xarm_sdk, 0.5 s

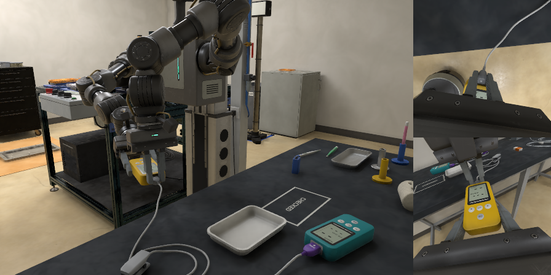R 517 354 32, 30 84 -45, 94 -34 0, 65. L 554 458 48, 4 12 -99, 95 -32 0, 19. Camera 980 1031 352, -70 -66 -28, -69 73 0
right.set_servo_cartesian([517.0, 354.3, 32.3, 180.0, -63.5, 70.2])
right.set_gripper_position(500)
left.set_servo_cartesian([553.6, 457.9, 48.0, -180.0, -7.5, 71.3])
left.set_gripper_position(145)

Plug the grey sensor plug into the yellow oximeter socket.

right.set_servo_cartesian([517.4, 356.3, 33.1, 180.0, -64.0, 69.9])
right.set_gripper_position(423)
left.set_servo_cartesian([555.2, 461.1, 48.4, -180.1, -6.3, 71.1])
left.set_gripper_position(0)
